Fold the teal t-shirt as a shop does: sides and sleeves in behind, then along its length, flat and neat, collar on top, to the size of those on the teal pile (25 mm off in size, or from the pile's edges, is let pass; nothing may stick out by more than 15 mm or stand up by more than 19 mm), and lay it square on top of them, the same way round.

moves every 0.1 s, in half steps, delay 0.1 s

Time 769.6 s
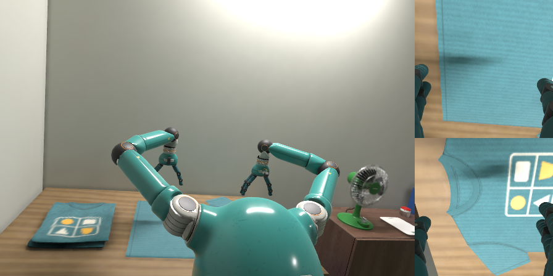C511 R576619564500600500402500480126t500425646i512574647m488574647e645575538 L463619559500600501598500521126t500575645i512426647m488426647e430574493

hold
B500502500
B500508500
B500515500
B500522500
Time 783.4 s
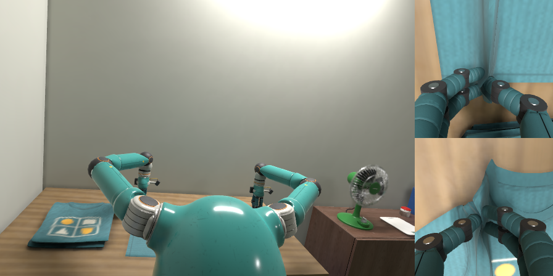C511 R586654588502600491516491402001t500488646i512506646m488507647e627595531 L435654564502599489515489402000t500506646i512493647m488493646e406593501

R502486489 L503486488
R499496497
R501500498498500499500
hold
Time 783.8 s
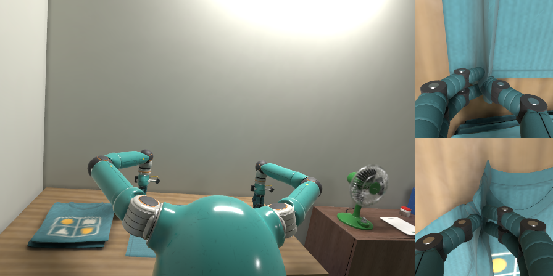C511 R586652586502599488516488402001t500488646i512506646m488507647e627595530 L435653562502599487515487402000t500506646i512493647m488493646e406593501

hold
hold
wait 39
R500492493500502500500 L500492493
R502486485498502499500 L502482485
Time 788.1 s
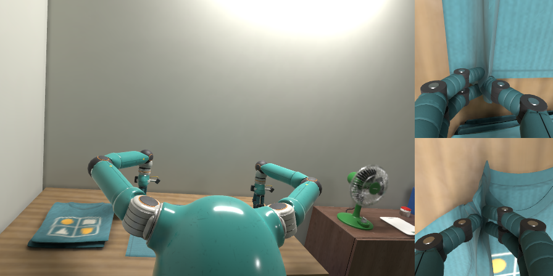C511 R586652585502599488515488402001t500489646i512506646m488507647e627594530 L435652562502599487515486402000t500506646i512493647m488493646e406593500

R503480479497500501500 L502476480
R503476479496500500500 L503476479497500501500
R504474477 L504476477496500500500
R505472475496500500500 L504474474494500499500
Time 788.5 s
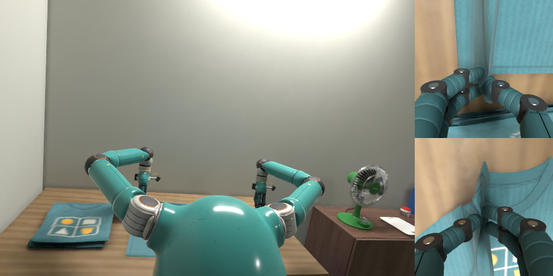C511 R587648581502599486515486402001t500489646i512506646m488507647e628593529 L436647558502599486515486402000t500506646i512493647m488493646e404591498

R506470474494500499500 L503470472
R506468471494500499500 L503468472496500500500
R507468469494500499500 L504466470494500499500
R507466469494500499500 L505464468494500499500
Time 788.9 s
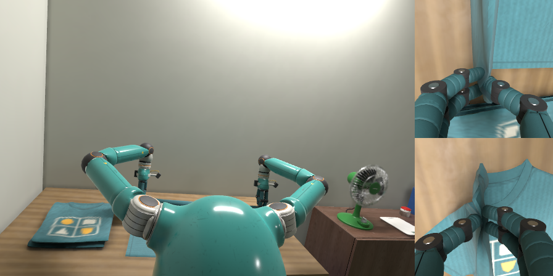C511 R588641575503598482515482403001t500489646i512506646m488507647e631591526 L437641552502598482515482403000t500506646i512493647m488493646e402588495

R505464468494500499500e509480484 L505464468494500499500
R506464466494500499500 L503466467494500499500e495480485
R506464466494500499500 L504464465494502499500
R508464467494500499500 L506464466494500499500
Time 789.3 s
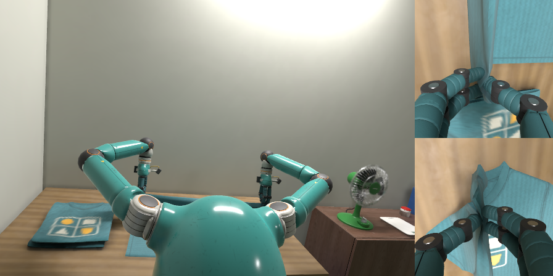C511 R589632567504597478515477404001t500489646i512506646m488507647e634586522 L438632543503597478515478404000t500506646i512493647m488493646e400583491

R508464467494500499500 L505464468493500500500
R505464468494500499500 L505464468493500500500
R505466468494502499500 L505464468494500499500
R505466468494502499500 L505466468494500499500
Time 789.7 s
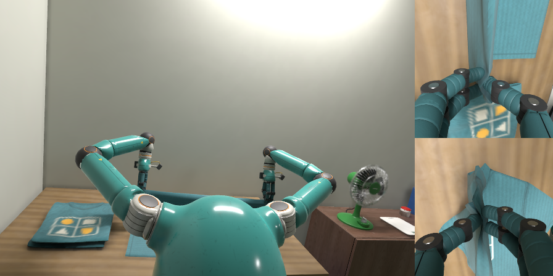C511 R590625560504596474515474405001t500489646i512506646m488507647e635585520 L439625537504597474515474405000t500506646i512493647m488493646e400581489

R507466469494500499500e506484485 L505468468494500499500
R506468471e504472481 L504468470494500499500
R505470473496500500500e503468479 L503468472496500500500e500476484
R504472474493500500500e502468480 L504470474496500500500e503470483
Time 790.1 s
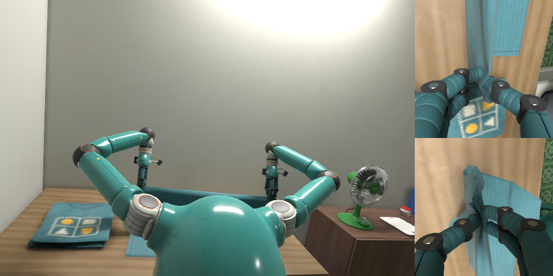C511 R591618553505596471514471405001t500489646i512506647m488507647e636581516 L440618530505595470515470406000t500506646i512493647m488493646e398579486

R505474475e501470482 L504474477496500500500e501478487
R505476480496500500500e501472482 L503478479494500499500
R504480481e500476484 L502480480
R502482485497500498500e498478487 L500482484
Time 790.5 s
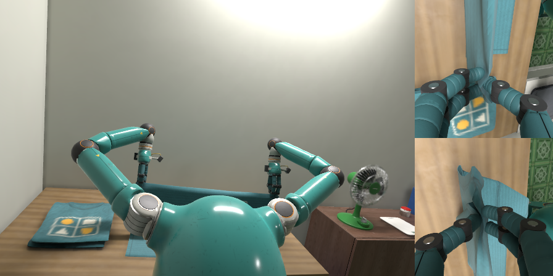C511 R592612548505594467514467407001t500489646i512506647m488507647e637573511 L441612524505594467514467407000t500506646i512493647m488493646e398574482

R501490491e497486494 L501488491497500501500
hold
R502500501 L500500500
hold
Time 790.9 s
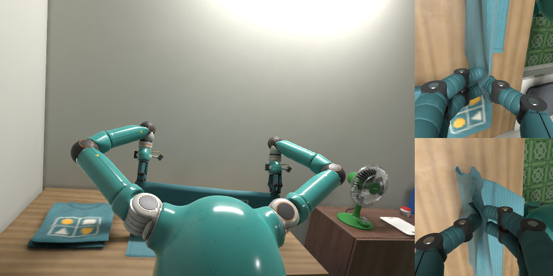C511 R592611547505594466514466407001t500489646i512506647m488507647e636571510 L441610523505594466515466407000t500506646i512493647m488493646e398574482

hold
hold
hold
hold
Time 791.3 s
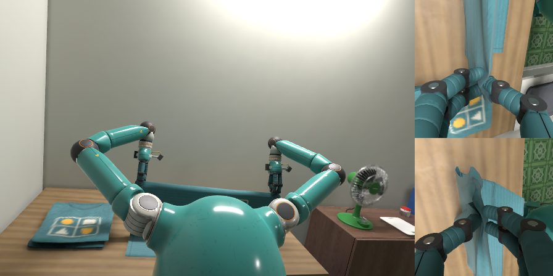C511 R592611546505594466514466407001t500489646i512506647m488507647e637571510 L441610523505594466515466407000t500506646i512493647m488493646e398573482

hold
hold
hold
R500500500
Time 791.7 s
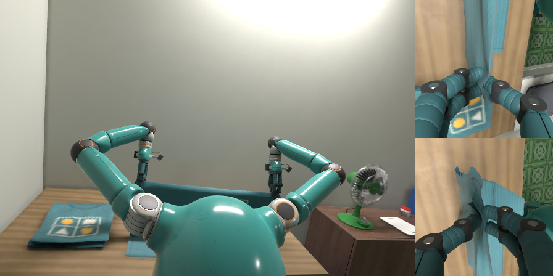C511 R592610546505594466514466407001t500489646i512506647m488507647e637571510 L441610523505594466515466407000t500506646i512493647m488493646e398574482

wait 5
L500500500
hold
hold
R500498496502500501500 L500498496503500499500
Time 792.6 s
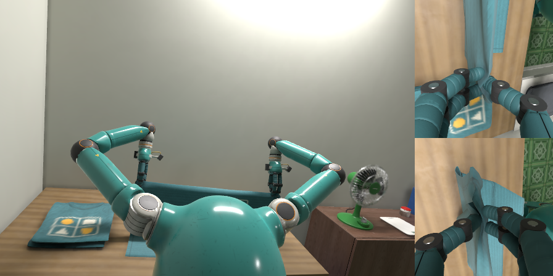C511 R592611546505594466514466407001t500489646i512506647m488507647e637571510 L441610523505594466515466407000t500506646i512493647m488493646e398574482

R503492488506500501500 L502494489507500500500
R504488477511500502500 L504490481512500500500
R506488471514500504500 L506488471515500502500
R505490468517500503500 L506488466517500503500
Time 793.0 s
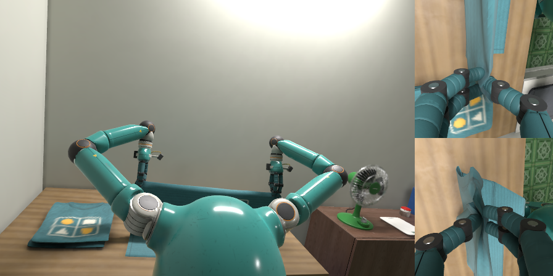C511 R593609543504596472514472405001t500489646i512506647m488507647e640573506 L442609520505596472514472405000t500506646i512493647m488493646e396573477

R507490469515500502500 L505490468514500504500
R505494475511500502500 L504494474511500502500
R504498481506500501500 L501498482507500500500
R502502489 L501502491
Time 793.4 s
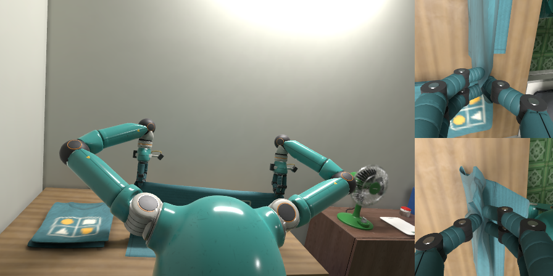C511 R594608537503598482515482403001t500489646i512506646m488507647e645577501 L443607514503598482515482403000t500506646i512493647m488493646e393573471

R501506498 L499506497
R499510509 L498512508
R498516515 L496516514
R498520520498500499500 L497520521497500501500
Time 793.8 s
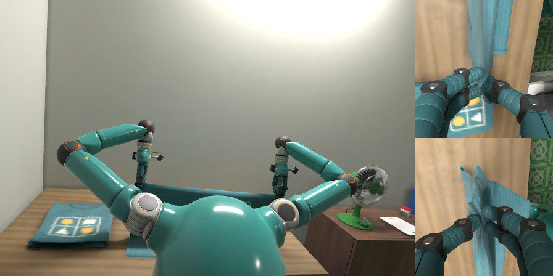C511 R594609537503598482515482403001t500489646i512506646m488507647e645577501 L443609514503598483515483403000t500506646i512493647m488493646e393573471

R496522523496500500500 L496522523496500500500
R496526526496500500500 L496526526496500500500
R494528529496500500500 L494528529496500500500e506502517
R494532529496500500500e487500522 L494532529496500500500
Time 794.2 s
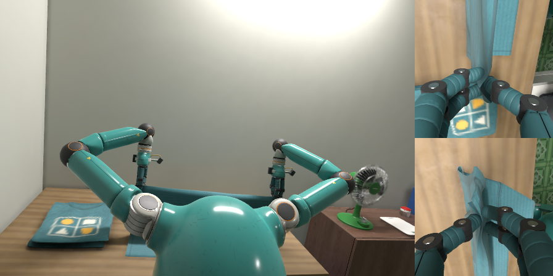C511 R593615543503598479515479403001t500489646i512506646m488507647e642576504 L442615520503598480515479403000t500506646i512493647m488493646e394575475

R495534532496500500500e489506523 L495532532497500498500
R496534535496500500500e486502524 L494536534496500500500
R493534535497500498500 L493536535496500500500
R493536535497500498500 L493536535496500500500
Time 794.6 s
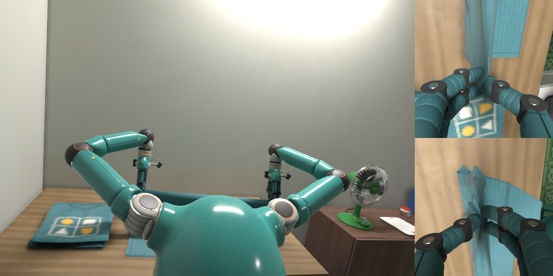C511 R592622550503597475515475404001t500489646i512506647m488507647e639576510 L441622527504597476515475404000t500506646i512493647m488493646e396577481

R495538536496500500500 L495538536496500500500
R495538536496500500500 L494536538496500500500
R495538536496500500500 L494538538496500500500
R495538536496500500500 L493538535497500498500
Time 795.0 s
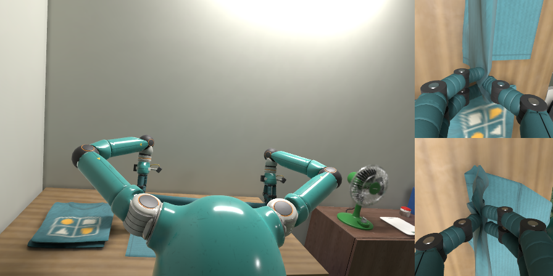C511 R590630558504596472515471405001t500489646i512506647m488507647e634577517 L439630535504596472515472405000t500506646i512493647m488493646e399581488

R493536535496500500500 L493536535497500498500
R493534535496500500500 L493534535496500500500
R494534534496500500500e468500530 L496534535496500500500
R495534532496500500500e470502527 L495534532496500500500
